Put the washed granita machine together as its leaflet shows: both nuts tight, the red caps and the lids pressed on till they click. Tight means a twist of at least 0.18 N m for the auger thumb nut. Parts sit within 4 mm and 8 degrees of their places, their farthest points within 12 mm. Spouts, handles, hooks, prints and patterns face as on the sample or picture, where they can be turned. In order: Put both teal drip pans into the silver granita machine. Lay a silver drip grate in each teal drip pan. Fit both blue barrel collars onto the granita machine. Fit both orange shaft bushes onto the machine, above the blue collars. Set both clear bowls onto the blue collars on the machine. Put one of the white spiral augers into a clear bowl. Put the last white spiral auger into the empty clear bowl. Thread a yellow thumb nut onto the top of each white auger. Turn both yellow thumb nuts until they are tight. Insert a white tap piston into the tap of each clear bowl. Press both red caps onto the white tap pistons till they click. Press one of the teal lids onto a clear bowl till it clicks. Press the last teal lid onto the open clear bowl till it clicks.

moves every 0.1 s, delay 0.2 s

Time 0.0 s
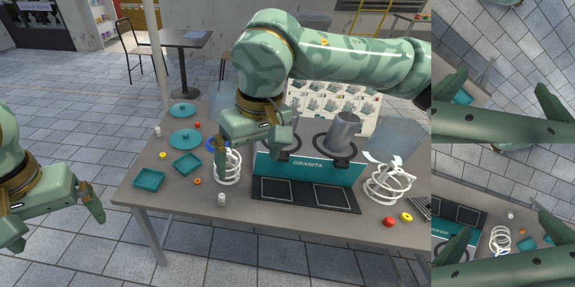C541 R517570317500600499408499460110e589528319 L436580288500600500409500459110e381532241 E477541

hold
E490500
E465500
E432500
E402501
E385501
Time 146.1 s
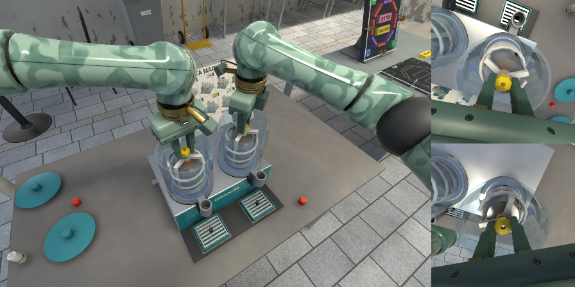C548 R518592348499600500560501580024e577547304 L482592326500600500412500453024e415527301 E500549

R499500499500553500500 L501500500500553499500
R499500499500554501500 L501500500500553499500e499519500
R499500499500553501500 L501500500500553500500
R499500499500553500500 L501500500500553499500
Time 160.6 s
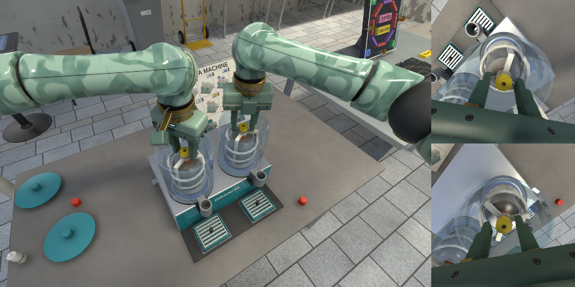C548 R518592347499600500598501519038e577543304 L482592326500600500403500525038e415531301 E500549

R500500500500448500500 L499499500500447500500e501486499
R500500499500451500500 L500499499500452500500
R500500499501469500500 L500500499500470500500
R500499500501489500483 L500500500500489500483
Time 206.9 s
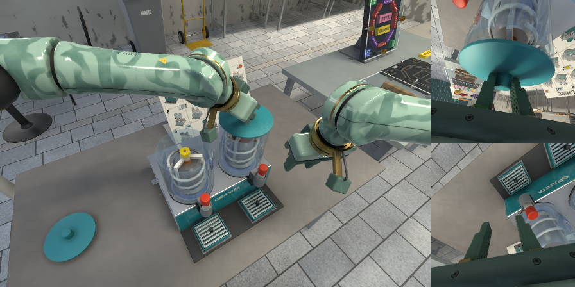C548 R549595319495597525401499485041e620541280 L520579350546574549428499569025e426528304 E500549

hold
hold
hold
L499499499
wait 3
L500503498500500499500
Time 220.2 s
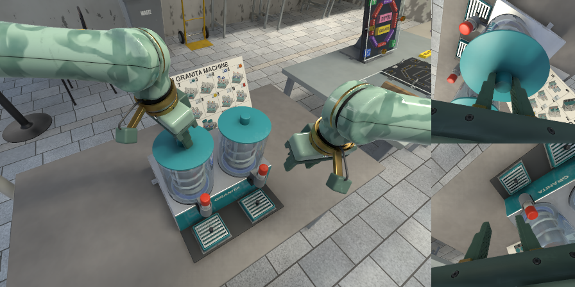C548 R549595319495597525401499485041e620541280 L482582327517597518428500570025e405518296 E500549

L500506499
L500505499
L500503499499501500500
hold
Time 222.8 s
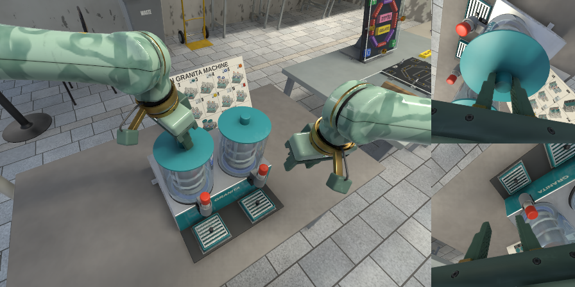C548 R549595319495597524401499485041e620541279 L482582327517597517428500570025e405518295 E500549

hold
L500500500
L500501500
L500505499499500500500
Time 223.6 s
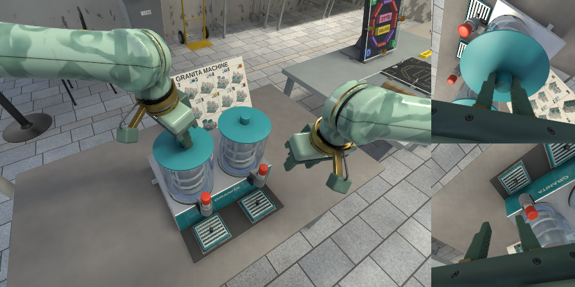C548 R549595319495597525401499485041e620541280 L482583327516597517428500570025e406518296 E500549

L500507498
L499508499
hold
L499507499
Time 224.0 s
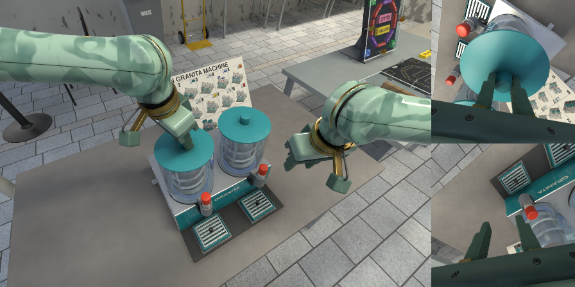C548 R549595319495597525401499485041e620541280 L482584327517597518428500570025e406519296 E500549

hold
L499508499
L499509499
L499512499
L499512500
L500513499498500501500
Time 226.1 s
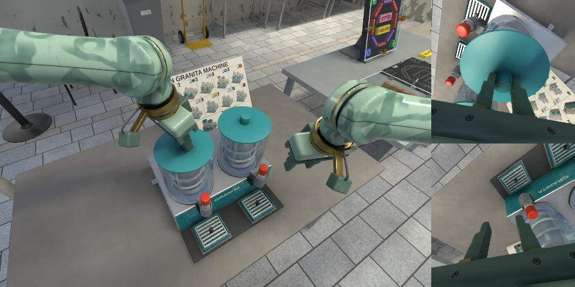C548 R549595319495597525401499485041e620541280 L482584327516597517428500570025e406519296 E500549

L500509499
hold
hold
L501506497
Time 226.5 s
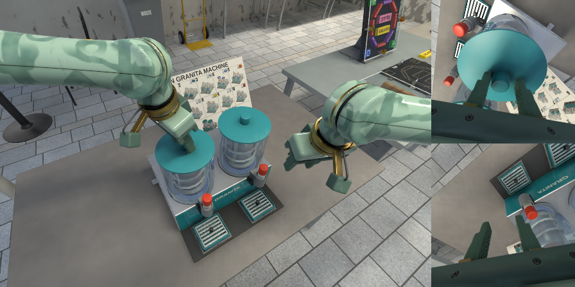C548 R549595319495597525401499485041e620541280 L482585328517597517428500570040e406520296 E500549

L500492496
L498476494
L495464494500498500500
L493464494500496500500
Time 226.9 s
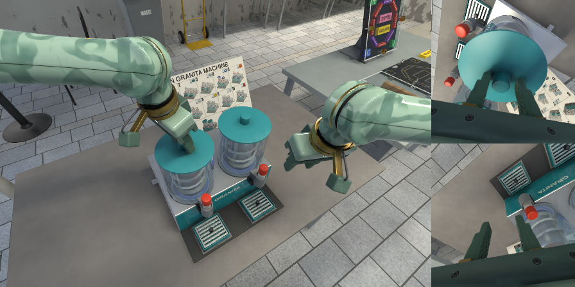C548 R549595319495597524401499485041e620541279 L482582326516597516428500570041e405517295 E500549

L487467493500492500500
L480471491500487501500
L475480488499483501500
L471490487499482500500
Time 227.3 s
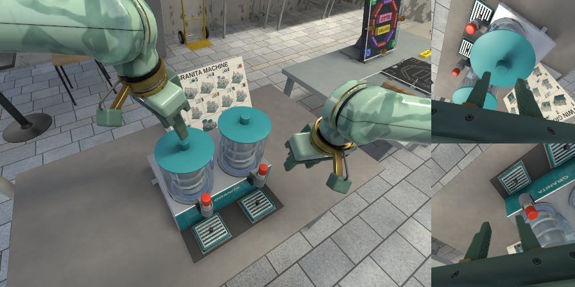C548 R549595319495597525401498485041e620541280 L477567324515597518422500563041e401507289 E500549

L470498488500483500500
L470502488500483501500
L470503488500483501500
L470504489501484500500
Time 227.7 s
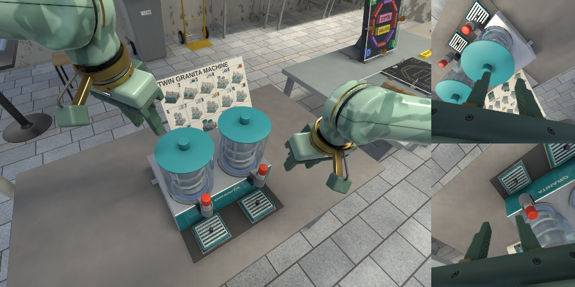C548 R549595319495597525401498485041e620541280 L465564319510597521409500541041e392504281 E500549

L473505491501487500500
L476505493500490500500
L481504495500493500500
L485503496500495500500
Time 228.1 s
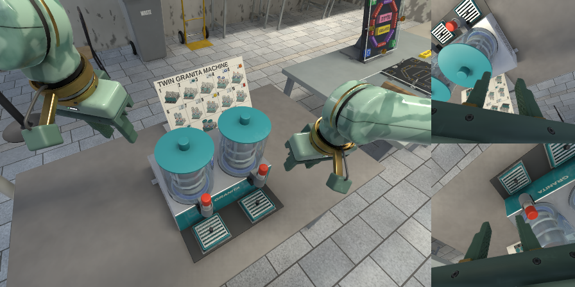C548 R549595319495597525401498485041e620541280 L453566314505597524402500520041e384506273 E500549

L492502498
hold
L500500499
hold
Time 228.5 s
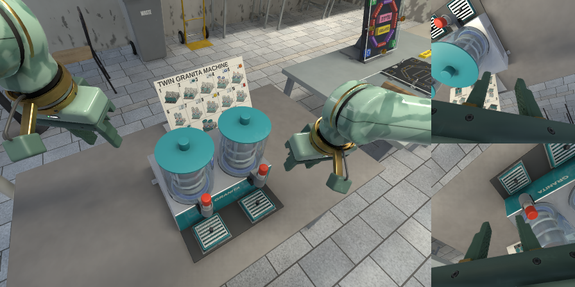C548 R549595319495597525401499485041e620541280 L448567313504597524401501514041e381507270 E500549

hold
hold
hold
hold
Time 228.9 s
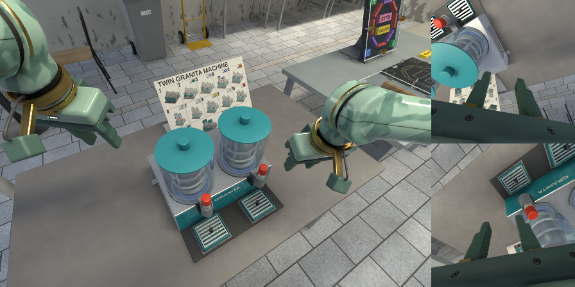C548 R549595319495597525401499485041e620541280 L448567313504597524401501514041e381507270 E500549

hold
hold
hold
hold
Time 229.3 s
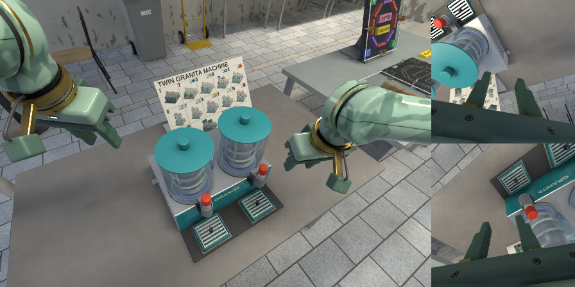C548 R549595319495597525401499485041e620541280 L448567313504597524401500514041e381507270 E500549

done
